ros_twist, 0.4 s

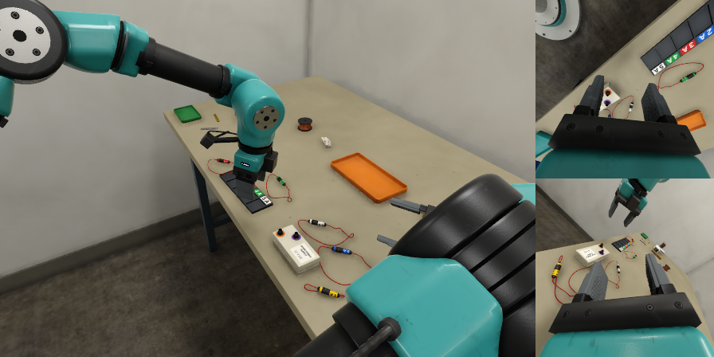R 675 -317 149, 1 100 -1, 70 0 71, 60. L 659 -12 135, -2 15 -99, 98 22 1, 60. Camera 165 -393 600, 67 45 -59, 54 -84 -4

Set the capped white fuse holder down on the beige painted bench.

right_twist: {linear: {x: 0.000, y: 0.001, z: 0.000}, angular: {x: 0.00, y: 0.00, z: 0.00}}
right_gripper: {position: 0.060}
left_twist: {linear: {x: -0.004, y: 0.007, z: 0.005}, angular: {x: -0.01, y: -0.01, z: 0.00}}
left_gripper: {position: 0.060}
